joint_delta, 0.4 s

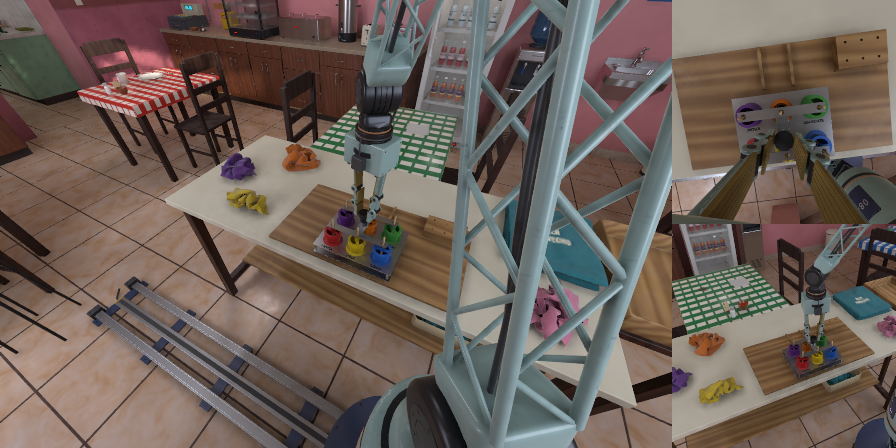R joints 13 20 128 0 32 -128, 570 -125 177, 0 0 -100, -91 -42 0, 36. Torso joints 67. Base. Head -22 44. Camera 56 179 700, 66 -27 -70, -38 -93 0

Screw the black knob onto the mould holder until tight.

R501499500499500873464 B500500500 E501500
